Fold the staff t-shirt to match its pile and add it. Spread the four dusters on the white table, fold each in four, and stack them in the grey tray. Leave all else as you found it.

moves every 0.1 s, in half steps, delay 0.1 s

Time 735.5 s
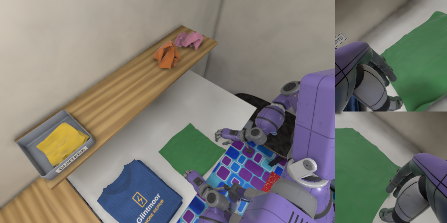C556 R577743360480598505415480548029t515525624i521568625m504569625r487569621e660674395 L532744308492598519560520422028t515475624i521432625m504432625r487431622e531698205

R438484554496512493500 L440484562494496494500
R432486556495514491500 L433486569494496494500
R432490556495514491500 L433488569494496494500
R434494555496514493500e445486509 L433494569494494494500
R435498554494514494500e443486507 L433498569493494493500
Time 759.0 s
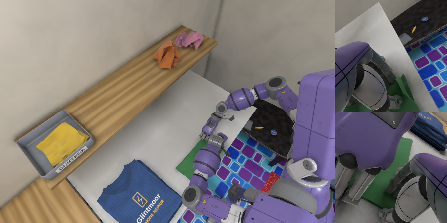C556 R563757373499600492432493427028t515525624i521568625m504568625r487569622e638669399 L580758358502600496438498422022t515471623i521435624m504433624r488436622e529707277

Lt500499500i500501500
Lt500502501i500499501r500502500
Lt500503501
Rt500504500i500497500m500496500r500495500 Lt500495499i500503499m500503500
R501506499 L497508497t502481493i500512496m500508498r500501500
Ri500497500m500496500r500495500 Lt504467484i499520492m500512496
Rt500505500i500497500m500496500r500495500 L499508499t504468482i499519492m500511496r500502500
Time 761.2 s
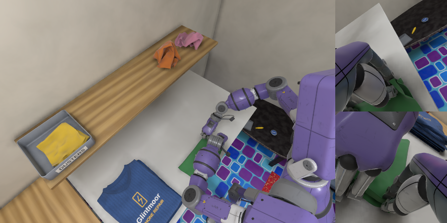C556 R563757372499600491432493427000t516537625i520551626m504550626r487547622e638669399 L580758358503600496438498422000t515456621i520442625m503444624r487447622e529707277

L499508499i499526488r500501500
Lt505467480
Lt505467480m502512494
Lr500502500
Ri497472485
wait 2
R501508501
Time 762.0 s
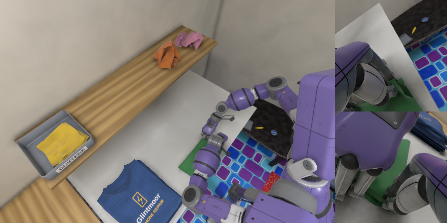C556 R563757372499600491432493427000t516539625i521551626m503548625r487547622e638669399 L580758358503600496438498422000t516456622i520442625m503444625r487449622e529707277

hold
R501506501
hold
hold
R501508501
L499508496
R501506501
Li499527487
Lt505466479
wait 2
R500496500 L500498497
R499484499 L499486496496502501500
R496468496 L493470493
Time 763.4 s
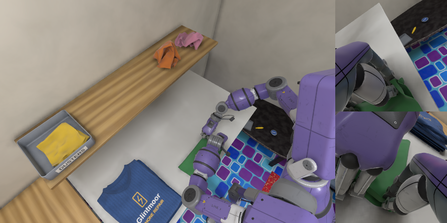C556 R563757372499600491432493427000t516539625i521551626m503547625r487547622e638669399 L580757358503600495438498422000t516456622i521442626m503444625r487449622e529707277

R492456491m502488493 L492456491t505466479m502512494
R488454487501498499500 L488454487
R482456484503498497500e484466504 L483454483
R478460480503500497500e477466502 L479460478501500499500
R474462475503500497500e473466501 L477462475503500497500
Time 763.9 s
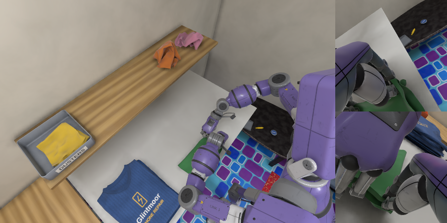C556 R561747370500600493433495426000t517540625i522551626m504547625r487547622e638663400 L577747355502600494437497422000t517456622i521442626m505444625r487449622e524703276

R472468471503500497500 L475468471503500497500
R471470470503500497500 L474470470503500497500m499513494
R470472468503500497500 L470474468503500497500
R468476467504500496500 L468476467503500494500
R467482465 L467482465
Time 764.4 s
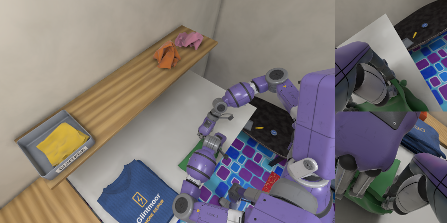C556 R554738363502600495432498426000t517540625i522551626m504547625r487547622e630656399 L570738348504600497437501422000t516456622i521442626m503445625r487449622e518699267

R466484464503500497500 L467486465503500497500t505465479
R466488464503500497500e447478487 L467488465503500497500i498528487
R467490465503500497500 L467490465503500497500r500501500
R472494471503500497500 L471492470503500497500m502513493r500502500
R478496477 L478496477t505464478i498529486
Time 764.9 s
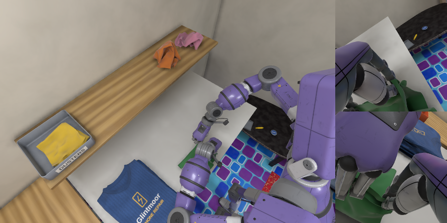C556 R545735354506600498432503426000t517540625i522551626m504547625r487547622e617650397 L562735340507600500437505422000t516456622i521442626m503445625r487449622e513697255

R489500488
L497500497
hold
hold
hold
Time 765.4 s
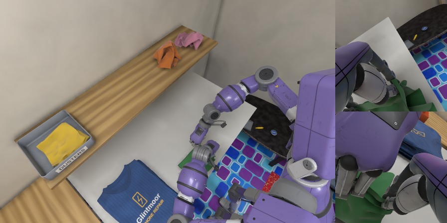C556 R542734351506600499432503427000t517540625i522551626m504547625r487547622e613649396 L559734337508600501437506422000t516456622i521442626m502446625r487450622e512696250

hold
R492500494 L494500494
R486500486501500499500 L486502486501500499500
R478502477 L478504477
R474506472501500499500 L474506470503500497500
R472508471501500499500e454496478 L471508467503500497500
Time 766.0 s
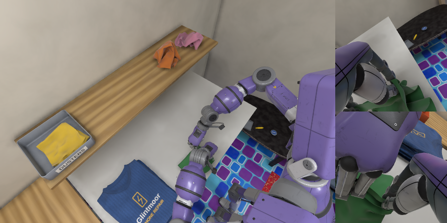C556 R539734347507600500432504427000t517540625i522551626m504547625r487547622e610649394 L556734333509600502438507422000t516456622i521442626m502446625r487450622e512695247

R471510470503500497500 L473510468503500497500
R471512470 L473514468
R474518470503500497500 L473518468503500497500
R474520472 L472520471
R475522474503500497500 L474524472503500497500
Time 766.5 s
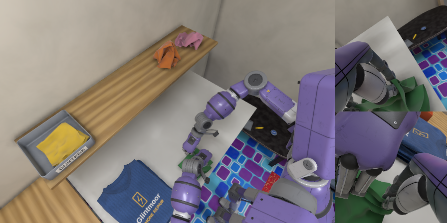C556 R532738340509600502433508427000t517540625i522551626m504547625r487547622e599649388 L549738325511599505438511423000t516456622i521442626m502446625r487450622e512692235

R475526474503500497500 L475528474503500497500
R477530475504500499500 L478530474503498497500
R481534480504500499500 L481534477503498497500
R485534484503500497500 L483536483503500497500e506498480
R488538487503500497500e482536481 L486538486503500497500e506502486
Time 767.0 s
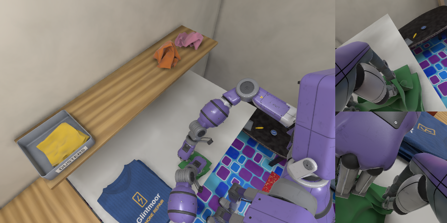C556 R527745334511599505433511427000t517540625i522551626m504547625r487547622e590653382 L543745319513599508438514423000t516456622i521442626m502446625r487450622e514691226

R489540488503500497500e489542486 L489540488503500497500e507506490
R493534493503500497500e495538491 L495534491504500499500
R496522498e497526494 L497524497
R500514500503500500500e500516497 L499514499
Re501504499 L500506500
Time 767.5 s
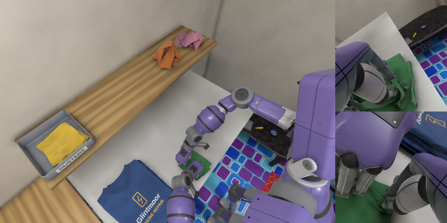C556 R525753332514599506433514427000t517540625i522551626m504547625r487547622e587662379 L541753317515598510438517423000t516456622i521442626m502446625r487450622e515693224

hold
hold
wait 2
Rt505544473i496473485 L500498500t505465478m503512494
R499498499t503532483i498483491m500496496r500506500e503508503 Lt503476487i498520491m503506496r500496500
R499496499t500506496i499502499m499511500r499516501e503512503 L499496499t500500498i499503497m502494499r500489500
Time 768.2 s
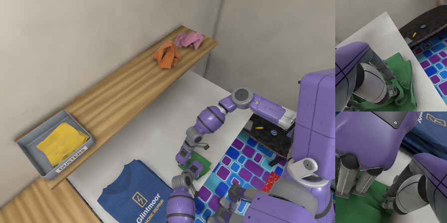C556 R525754332513599507433514427000t517540625i522551626m504547625r487547622e587663378 L541754317515598510438517423000t516456622i521442626m502446625r487450622e515693224

Rt499486500i500516501m500517501r499519500e506512503 Lt499518502i501491499m501486501r500485500
R497496500t499482500i500516499m501515500r501513500 L499496499t499521502i503488499m501485501r500483500
R499498499t499481501i500517499m501515501r501510499 L499498499t499520502i502488500r501491499
R499496499t499492500i500507499m500508500 L499496499t500508501i501495500m500496500r500495499
R499494499i500501500 L499494499
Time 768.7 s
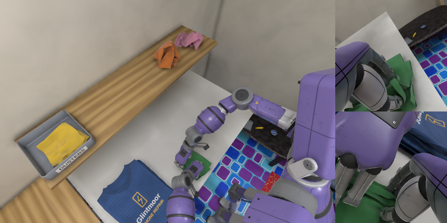C556 R524753331514599507433514427030t515524624i521570625m505568625r488568622e588665379 L541753317515598510438517423031t515476624i521430625m504430625r488432622e515693224

R497492497t500501500r500501500 L499492499m500501500
R497490497 L497490497t500499500r500499500
R496488496 L496488496
R494484497 L496484493
R493480493 L495480491
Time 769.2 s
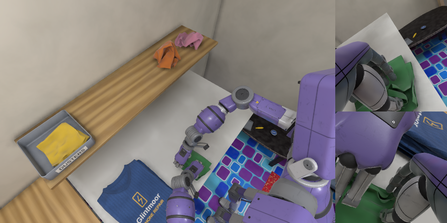C556 R523750331513599507433514427031t515524624i521569625m504570625r488570622e587663379 L540750316515598510438517423031t515476625i521430625m504431625r487430621e515691223

R492476491 L493476490
R490472490 L493472490
R490472493 L493472490
R494484494
R497494497 L499494499
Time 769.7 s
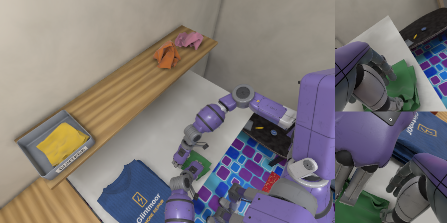C556 R521744329513599507433515427031t515524624i521569625m504570625r488570622e586660378 L538744314514598510438517423031t515476625i521430625m504431625r487430621e514688220

R500500500
hold
hold
R507496513499506501500t500498500i500502500m500502500r500502500 L497498497499494499500t500502500i500498501m500497500r500498500
R516492529497516500500e522480523 L492494494497486500500
R526486547496526501500i500502500e536468535 L487490493496478501500m500498500
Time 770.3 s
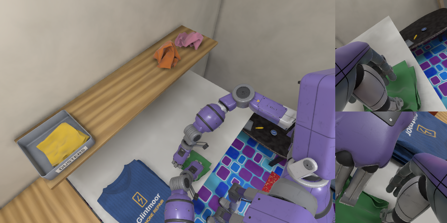C556 R522744329513599507432514428031t515524624i521570625m504570625r488570622e587659379 L538744313515598510440517422032t515477625i521430625m504430625r487429621e514687219

R531484556497532503500e546462539 L486488491493472501500
R532484560497536503500e550462538 L482488492493468501500
R531488553496536501500e547466532 L483490497493468501500
R527492543494536503500e543482528 L484492501493470501500
R525496535497536503500e546500528 L484494504493468501500
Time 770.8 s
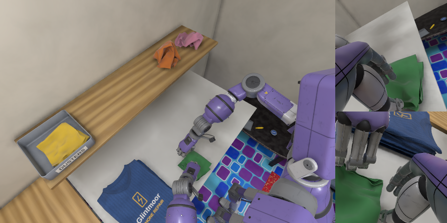C556 R529740342512599500415511449035t515522624i521572625m504572625r488572622e598651388 L534741312512599508460512409035t515478625i522428626m504428625r487428621e514683214

R521498527497534503500 L486496508496466501500
R518500522499534501500 L484500512494466500500
R517502517499534501500 L483502517494466500500
R517504515499532501500 L481502518494464500500
R515504513499532501500 L480502519494462500500
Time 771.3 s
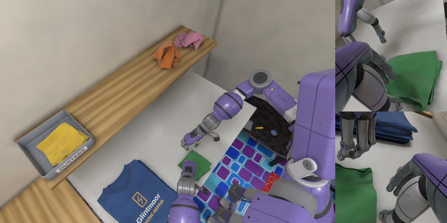C556 R534739349509599495403508478035t515522624i521572625m504572625r488572622e608653394 L530740314509599506488507401035t515478625i522428626m504428625r487428621e515684214

R512504510499532501500 L478500521496464498500
R511506509499534501500 L477502522496464498500
R510506507499534501500 L477504522494464500500
R508508503499534501500e508524500 L480506522493464498500
R506510500499534501500 L480506525494464497500
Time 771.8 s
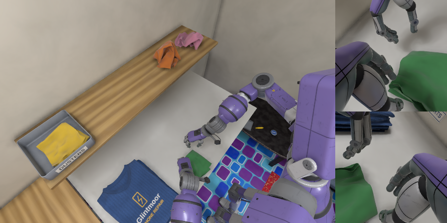C556 R537741352505599491400506507035t515522624i521572625m504572625r488572622e615661396 L524741319509600504521502402035t515478625i522428626m504428625r487428621e516690219

R503516492499534501500 L484514529494466497500
R502522487499532501500 L488522534493468496500e506532547
R503524486499528501500 L492524532494472497500e506528544
R500518489499520501500 L495518527496478498500
R500512492500510500500 L498512513499488499500
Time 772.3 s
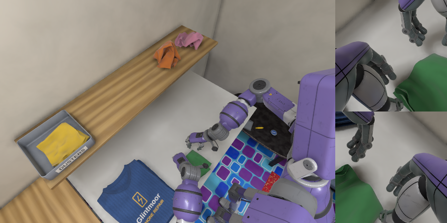C556 R538745350501599488407505536035t515522624i521572625m504572625r488572622e614669394 L520745327512599502549496413035t515478625i522428626m504428625r487428621e517698230

R500504497500504500500
hold
hold
R499508499 L503508506
R499518499 L504518510
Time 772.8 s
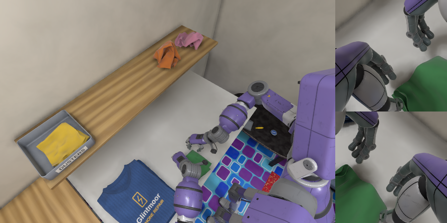C556 R538746349500599488409505540035t515522624i521572625m504572625r488572622e614671393 L520746329512599502554495416035t515478625i522428626m504428625r487428621e518700232

R497528497 L505526511
R497530500 L505528511
R497526500 L503526509
R499522501 L501524504
R499516501 L500516503
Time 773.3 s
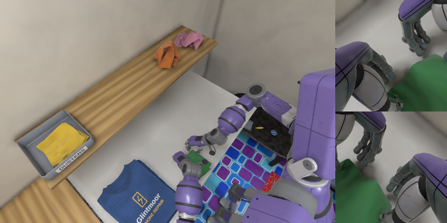C556 R538752349500599488409505540035t515522624i521572625m504572625r488572622e613675392 L521752331512599501553495416035t515478625i522428626m504428625r487428621e520703234

R500510500 L500510500
R500506500
hold
hold
hold
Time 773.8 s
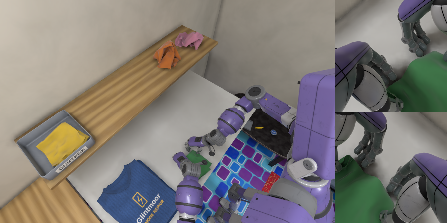C556 R537755349500599488409505540035t515522624i521572625m504572625r488572622e613677391 L521755331512599502553495416035t515478625i522428626m504428625r487428621e520704234

L500502500
R500504500 L500506500
R500506500 L501508501
R500506500 L501508501
R500504500 L500508500
R500506497 L500510500
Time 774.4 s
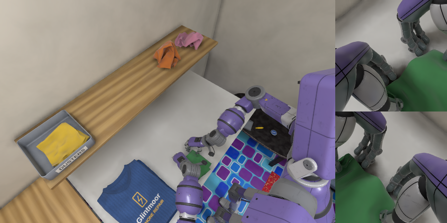C556 R537756349500599488409505540035t515522624i521572625m504572625r488572622e613678391 L521756331512599501553495416035t515478625i522428626m504428625r487428621e521704235

R500508497 L501508501
R500508500 L503508500
R500506500 L503510500
R500506500
R500506500
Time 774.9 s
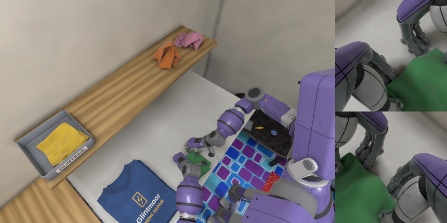C556 R537757348500599488409505540035t515522624i521572625m504572625r488572622e613679391 L521757332512599502553495416035t515479625i522428626m504429625r487428621e521705235

R500506500
Lm500499501
Rm500501501 Lm500498501
R503506500t499499500 Lt501499499
hold
Rm500502502 Lt501498500
hold
Rt499505500i500495500m500497501r500495500 Lt500496500i499507499m500503501r500505500
Rm500496500 Lt500495500
Ri500495500m500496500r500495500 L501508499i500507499m500504500r500505500
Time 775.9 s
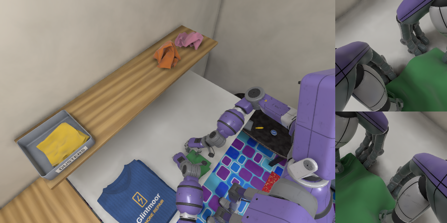C556 R537757348500599489409504540033t515522624i521571625m504571625r488571622e613679390 L521757332511599502553495416034t515478624i521429626m504429625r487429621e521705235

Rt500504500i500495500m500496500r500495500 Lt500496500i500505500m500504500r500505500
Rt500504500i500495500m500496501r500495500 Lt500496500i500504500m500504500r500505500
Rt500504500i500495500r500495500 Lt500496500i500504500m500504501r500505500
Rt500505500i500495500m500496501r500495500 Lt500495500i500505500m500504501r500505500
Rt500505500i500495500m500496500r500495500 Lt500494500m500504500r500505500
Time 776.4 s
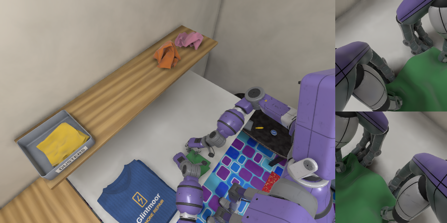C556 R537757348500599488408504540020t515528624i521563625m504565625r488563622e613679390 L521757332512599502553495416023t515474625i521438625m504435625r487437621e521705235

Rt500505500i500494500m500495500r500495500 Lt500494500i500505500m500505500r500505500
R501508499t500506500i500494500m500496501r500495500 Lt500493500i500505500m500505500r500505500
Rt500507499i500493499m500496500r500495500 Lt500499499i500505500m500504500r500505500
R500508500t500508499i500492499m500495500r500495500 Lt500499499i500506500m500505500r500505500
Rt500502499i500493499m500495500r500495500 Li500506499m500505500r500505500
